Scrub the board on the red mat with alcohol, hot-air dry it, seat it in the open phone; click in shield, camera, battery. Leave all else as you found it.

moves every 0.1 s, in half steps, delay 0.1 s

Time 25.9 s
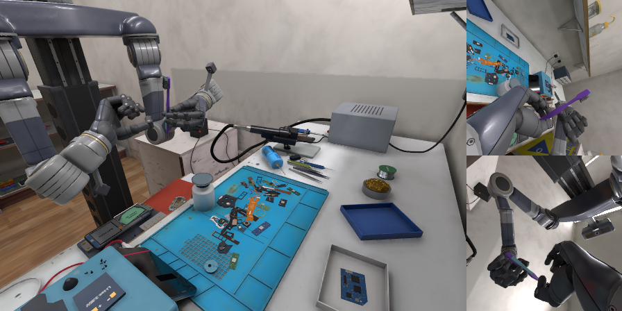C527 R448534384582483555443465574012t524530608i517571610m506543577r490540567l479539559e372577381 L457540393422494437443463574006t515465624i524444626m506444625r490458557l478458552e421579469

Rt537555475i506565486m498596531r491578547l488542544
Rt510556467i508539484m500596500r493598518l477575526
Rt490541473i507516489m501559480r496576488l482573501
Rt488521486i505506494l493538490
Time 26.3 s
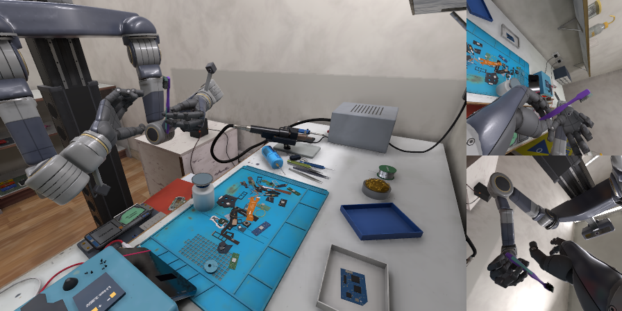C527 R448534384582483555443465574029t565597577i524638603m504645610r482632610l459604599e372577381 L457540393422494437443463574006t515465624i524444626m506444625r490458557l478458552e421579469

Rt493503499i499494506m500500499r500510492l500510493
Rt498485510i492464523m499463518r501483510l501496503
Rt490471514i490430528m500414506r504429513l506466511
Rt478459510i494420515m502406471r507403480l515431493
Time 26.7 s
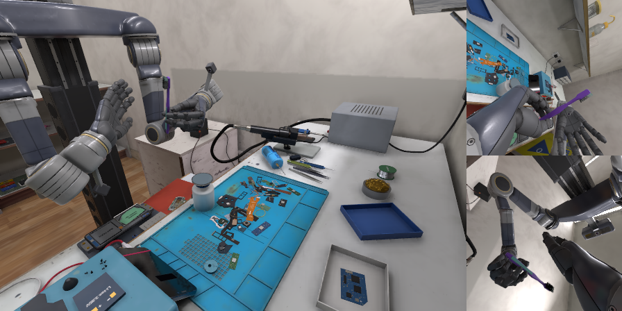C527 R448534384582483555443465574003t555590584i518607623m503609625r484615617l461606599e372577381 L457540393422494437443463574006t515465624i524444626m506444625r490458557l478458552e421579469

Rt467455497i499444502m503435453r506424454l517432466
Ri501475497r504468452l507459459
Rt484482494i501493499l504490474 Li497511496m500508497r500499499l500500499
Rt495494497i500497499m500499494r500500492l504500492
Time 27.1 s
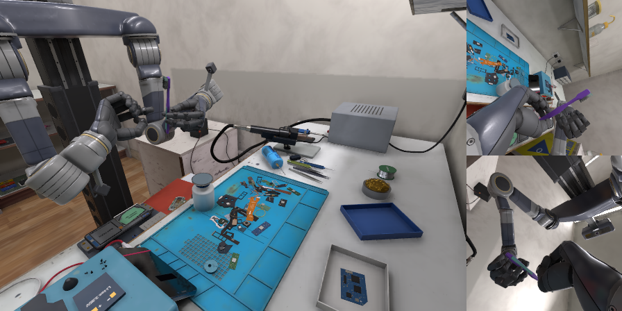C527 R448534384582483555443465574000t523547582i517553626m506544578r490540569l477538565e372577381 L457540393422494437443463574006t515465624i524444626m506444625r490457557l478458551e421579469

Rt498498499i501495499m500500496r500500497l501501495 L500500500500500498500
L508502499509500487500t503480493m499509496
R494498499 L520504498517500476500
R480494486502504514500 L524504497519500472500
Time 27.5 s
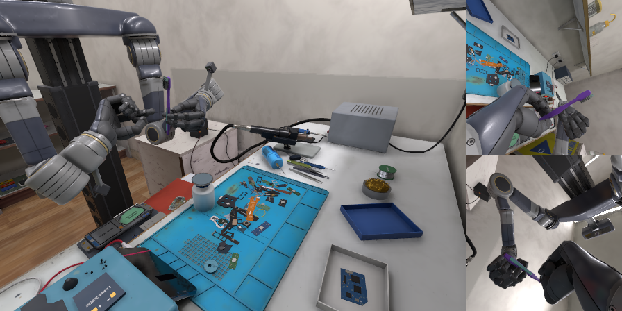C527 R448534384582483555443465574000t522545581i518548625m506544575r490540566l477539560e372577381 L459541393422502437441464572006t514464624i523444626m507443626r490457556l478458551e425578465

R465490472503510528500 L524504495521502470500
R460488466503512532500 L524504495521502470500
R466490467504510534500 L522504496521500470500
R483496472504510534500 L522506496521500470500
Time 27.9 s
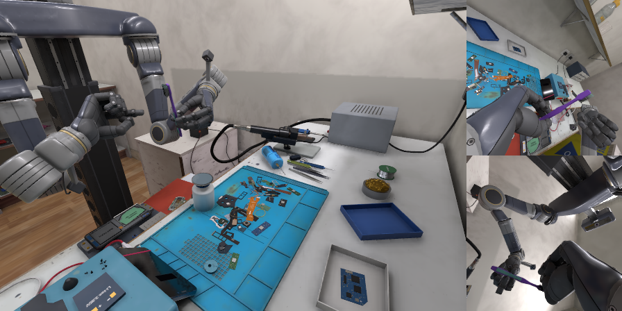C527 R441533376587502549458452577000t521545581i518548625m506544574r490540566l478539560e369578381 L465544392426533441433468566006t514464624i523444626m507443626r490457556l478458551e433574457

R495502474504510534500 L524506495519502472500
R508508477504510534500 L524506495519502472500
R520510478503510532500 L522504496521500470500
R524512479503510532500 L522506496521500470500
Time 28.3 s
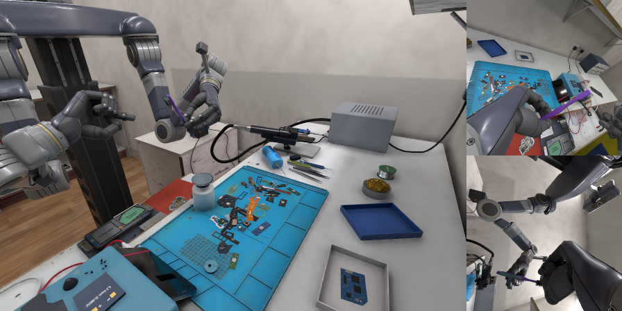C527 R442535371588521543476442578000t521545581i518548625m506544574r490540566l478539560e370577378 L470546391434554448427472563006t514464624i523444626m507443626r490457556l478458551e439571453

R524514479504512534500 L521506494519502472500
R526514481504512534500 L519506494519502472500
R526512481504512534500 L520506496521500470500
R526514481504510534500 L520506496521500470500
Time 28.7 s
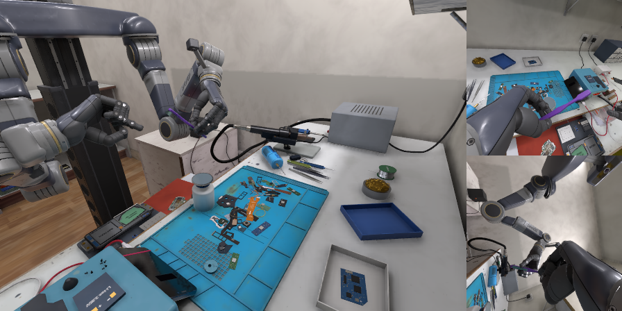C527 R449540365582545536501436577000t521545581i518548625m506544574r490540566l478539560e373575374 L477549390451577460422481559006t514464624i523444626m507443626r490457556l478458551e444568451

R526514479503510532500 L519506494519502470500t504480492
R526512481503512532500 L519508494519502472500
R526514481504512534500 L519508494521500472500
R528514481504510534500 L519506494521500470500
